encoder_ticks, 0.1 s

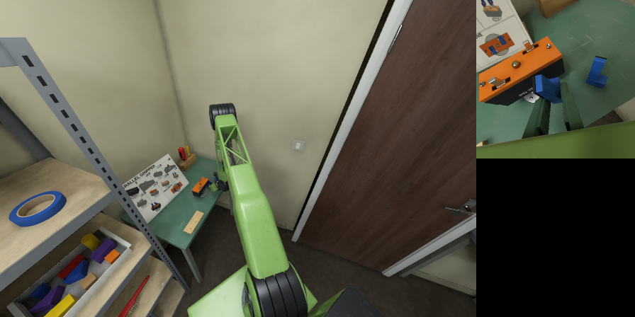R joints 17 66 121 -32 -56 -3, 848 -136 67, 73 23 -64, 29 -96 -2, 19. Torso joints 868. Base. Camera 13 147 1002, 66 -43 -61, -54 -84 0
2246,2800,3422,1683,1415,2010,19,868,0,0,2048

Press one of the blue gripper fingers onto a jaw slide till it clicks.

2252,2756,3413,1576,1460,2058,10,868,0,0,2048
